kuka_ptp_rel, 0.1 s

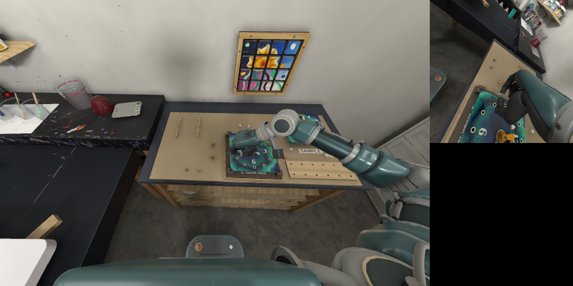R joints 54 60 -65 115 91 -59 -35, 436 -110 943, 1 0 -100, 17 99 0, 2, tips 17 34 106, 19 57 107, 7 45 63, -10 42 56, -22 42 51. Torso joints 742. Base. Head 0 54. Camera 126 -4 1454, 59 0 -81, 0 -100 0

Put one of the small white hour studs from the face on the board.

PTP_REL {A1 0.47, A2 -0.01, A3 0.28, A4 0.26, A5 0.26, A6 -0.51, A7 0.45}
GRIP(0.0)
